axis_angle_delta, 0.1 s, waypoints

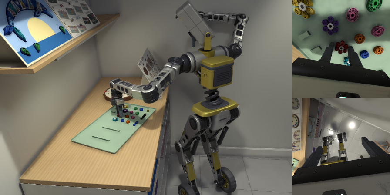R 359 -185 302, 0 0 -100, 0 -100 0, 110. L 168 570 18, 0 0 -100, -100 2 0, 41. Base. Camera -1227 981 823, 82 -36 -44, -43 -90 -7

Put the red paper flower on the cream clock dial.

right position: 0.0 0.0 0.0
left position: 0.0 0.0 0.1; gripper: 3.1
base: 0.0 0.0 0.0
